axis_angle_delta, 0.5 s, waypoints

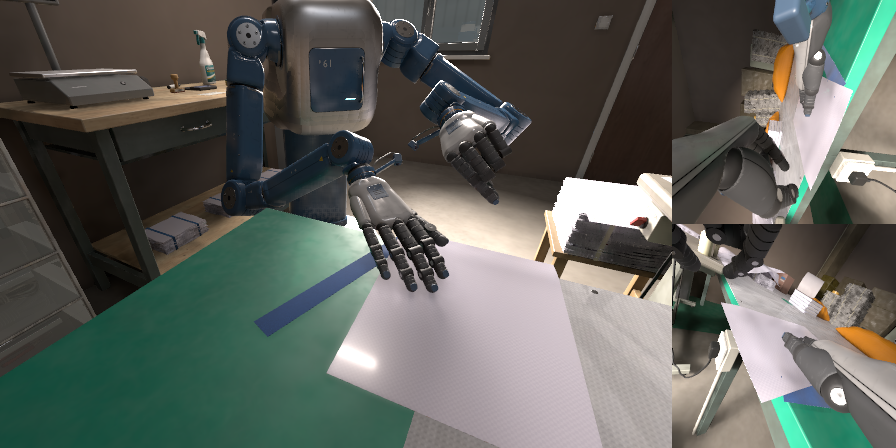R 712 -38 658, 23 11 -97, 97 1 23, 40, tips 79 147 106, 38 203 138, 7 215 148, -24 203 142, -57 175 121. L 719 162 798, 63 36 -68, -68 69 -26, 12, tips 21 -43 177, 22 -91 179, 9 -62 105, -14 -57 94, -30 -55 85. Camera 1182 -334 1062, -83 27 -49, 31 95 0

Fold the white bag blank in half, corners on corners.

right position: -4.6 -3.2 1.9; rotation: 0.02 0.16 0.99 8.8; gripper: 4.1; thumb: 0.0 0.0 0.0; index: 0.1 0.0 0.0; middle: -0.1 0.3 -0.3; ring: -0.1 0.3 -0.4; little: 0.0 -0.1 -0.1
left position: -0.3 -0.3 -3.6; rotation: -0.70 -0.71 0.09 13.4; gripper: 1.2; thumb: 0.0 0.0 0.0; index: 0.0 0.0 0.0; middle: 0.0 0.0 -0.1; ring: 0.0 0.0 0.0; little: 0.0 0.0 0.0
